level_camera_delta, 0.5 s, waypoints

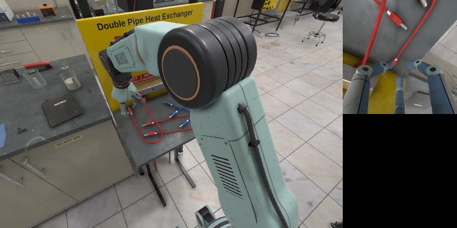R -190 469 484, -8 98 17, -89 0 -46, 38, tips 0 -27 147, 23 13 147, -24 13 147. Base. Head -31 46. Camera 1462, 0 72 69, 100 0 0

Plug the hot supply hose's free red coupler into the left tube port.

R501558502500496500501t500500500i500500500m500500500
